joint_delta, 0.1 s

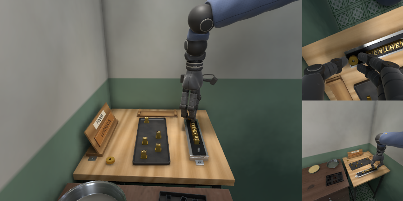R joints 121 37 -135 88 -66 25 39, 861 -367 50, 0 0 -100, -14 99 0, 23, tips 0 -23 176, 15 22 178, -15 22 178. Torso joints 568. Base. Camera 530 341 406, 56 -75 -36, -80 -60 -1

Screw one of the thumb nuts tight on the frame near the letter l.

R518487462508535512267499t500500500i500500500m500500500 T501 B500500500
